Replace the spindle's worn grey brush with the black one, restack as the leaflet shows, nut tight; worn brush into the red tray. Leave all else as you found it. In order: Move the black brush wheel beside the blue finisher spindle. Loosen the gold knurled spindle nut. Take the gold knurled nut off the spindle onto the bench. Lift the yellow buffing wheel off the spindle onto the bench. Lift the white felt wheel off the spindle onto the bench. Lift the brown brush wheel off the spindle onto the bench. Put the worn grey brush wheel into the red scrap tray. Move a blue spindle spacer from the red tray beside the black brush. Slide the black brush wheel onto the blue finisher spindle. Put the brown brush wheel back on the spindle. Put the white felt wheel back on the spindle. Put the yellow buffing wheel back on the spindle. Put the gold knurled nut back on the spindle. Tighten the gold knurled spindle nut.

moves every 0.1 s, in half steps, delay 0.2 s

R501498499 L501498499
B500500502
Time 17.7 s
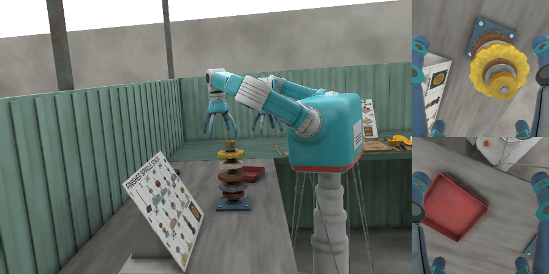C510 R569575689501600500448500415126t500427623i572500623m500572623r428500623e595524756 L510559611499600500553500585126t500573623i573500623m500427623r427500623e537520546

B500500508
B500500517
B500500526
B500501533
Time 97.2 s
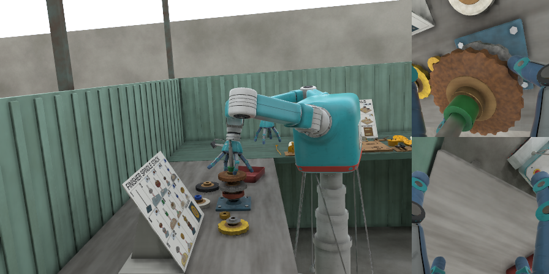C510 R583605774500600500458500409126t500427623i573500623m500572623r428500623e651544799 L517602613482595474464518592075t500545623i594500611m500457623r404500608e529529558

Lt500486498i500500499m500527494r502500502
Lt500472493i498500502m500540485r505500504
Lt500470492i496500504m500543482r505500504
Lt500468490i495500503m500545480r505500504
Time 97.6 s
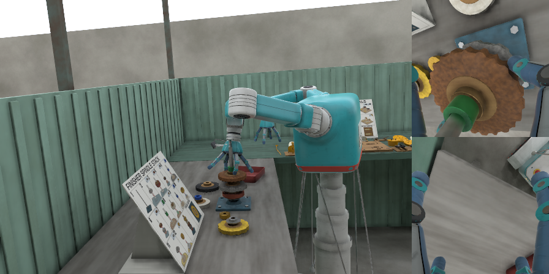C510 R583605774500600500458500409126t500427623i573500623m500572623r428500623e651544799 L517602613482595474464519592072t500545623i592500613m500459622r405500610e529529558

Li495500503r505500504
Li494500504r505500504
Li494500503r506500504
Li494500503r506500504
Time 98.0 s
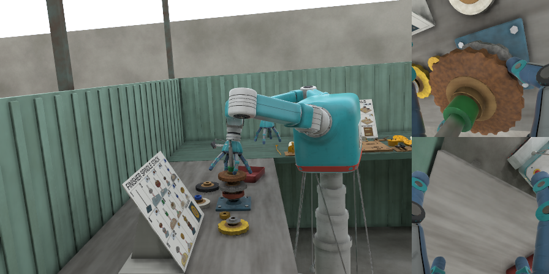C510 R583605774500600500458500409126t500427623i573500623m500572623r428500623e651544799 L517602613482595474464519592071t500544623i586500616m500460622r411500615e529529558

Lt500470491i494500503r506500504
Li494500503r506500503
L501500499r505500503
L501482499
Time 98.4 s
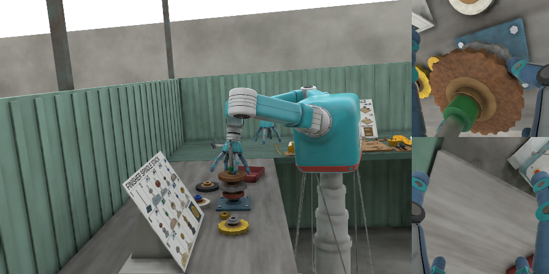C510 R583605774500600500458500409126t500427623i573500623m500572623r428500623e651544799 L517602613482595474464519592071t500544623i579500620m500460622r418500619e529529558

L501460499r504500502
L500430500
L500410500
L500402500
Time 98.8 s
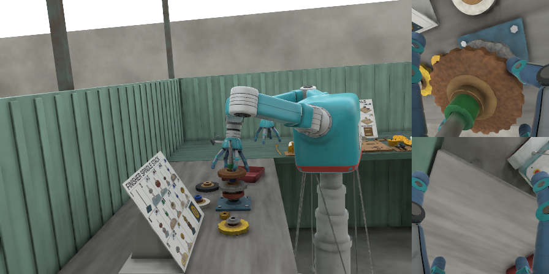C510 R583605774500600500458500409126t500427623i573500623m500572623r428500623e651544799 L517594613482595475464518592069t500544623i576500622m500461622r423500621e531526557

L500406500
L500424500
L500446500e510478501
L500470500
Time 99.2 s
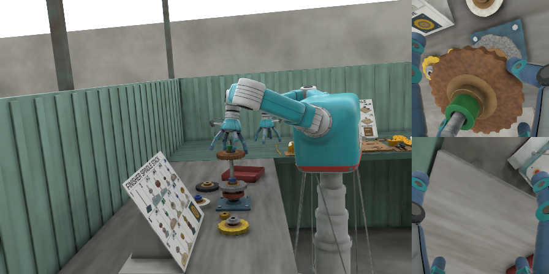C510 R583605774500600500458500409126t500427623i573500623m500572623r428500623e651544799 L518576613482595475464517592069t500544623i576500622m500462623r424500622e535520555

L500488500
hold
hold
L500482500
